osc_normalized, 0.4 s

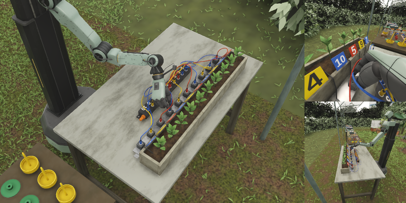R 847 31 886, 49 12 -86, 25 -97 0, 0, tips 20 46 148, 22 65 149, 8 52 83, -13 49 74. Base. Camera 1405 -924 2270, -37 52 -77, 81 58 0

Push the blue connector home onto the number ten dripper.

[-0.009, -0.002, -0.069, 0.000, 0.000, 0.000, 1.00, 0.000, -0.020, 0.006, -0.001, 0.018, 0.008, 0.000, 0.003, -0.031, 0.000, 0.008, -0.029, 0.000, 0.000, 0.000]
